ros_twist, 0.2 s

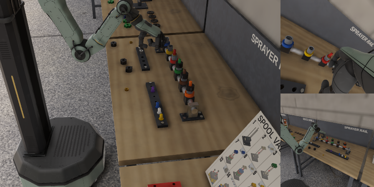R 596 -68 943, 3 -1 -100, 98 -18 3, 28, tips 22 24 129, 22 89 130, 8 52 89, -13 48 80. Base. Camera 501 -1509 1685, 2 82 -58, 100 -3 -1

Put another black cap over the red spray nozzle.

twist: {linear: {x: -0.217, y: 0.037, z: -0.092}, angular: {x: 0.02, y: 0.02, z: -0.37}}
gripper: {position: 0.028}
thumb: {thumb_x: 0.000, thumb_y: 0.000, thumb_z: 0.000}
index: {index_x: 0.000, index_y: 0.000, index_z: 0.000}
middle: {middle_x: 0.000, middle_y: 0.000, middle_z: 0.000}
ring: {ring_x: 0.000, ring_y: 0.000, ring_z: 0.000}
cmd_vel: {linear: {x: 0.000, y: 0.000}, angular: {z: 0.00}}
